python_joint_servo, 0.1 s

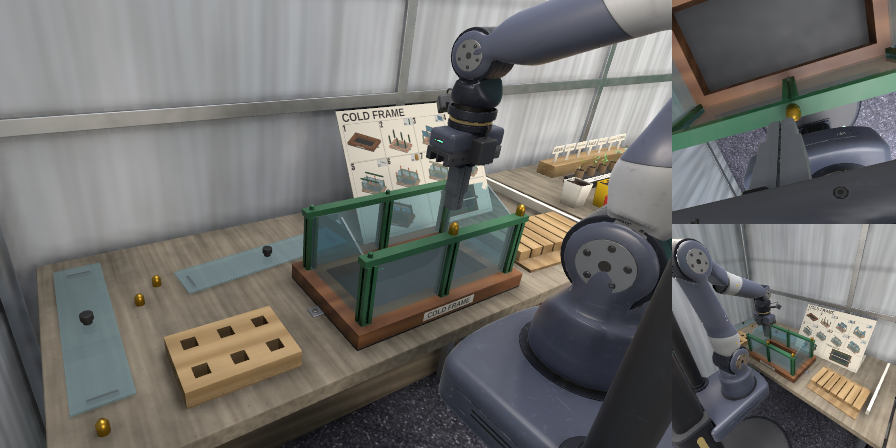R joints -10 -4 117 0 65 11, 301 43 214, 1 0 -100, 0 -100 0, 0. Torso joints 535. Base. Camera -154 569 504, 74 -49 -46, -53 -85 6
arm.servo_j([-0.177, -0.061, 2.050, -0.005, 1.142, 0.184])
arm.gripper.move(0.000)
torso.move(0.535)
base.move(0.000, 0.000, 0.000)

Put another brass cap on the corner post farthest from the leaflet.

arm.servo_j([-0.329, -0.051, 1.999, -0.006, 1.184, 0.336])
arm.gripper.move(0.005)
